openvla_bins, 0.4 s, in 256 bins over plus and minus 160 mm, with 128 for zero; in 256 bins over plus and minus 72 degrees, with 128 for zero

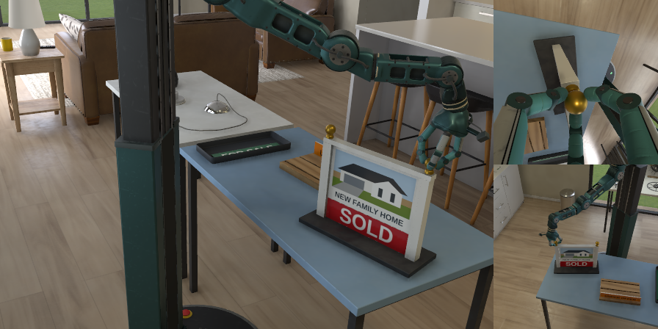R 483 -5 1431, -31 88 36, -94 -23 -26, 26, tips 0 -21 151, 18 10 151, -19 11 151. Base. Camera 890, 3 -91 -41

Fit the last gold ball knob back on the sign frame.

127 128 128 130 84 108 54 128 121 130 136 133 131 121 132 131 128 128 128
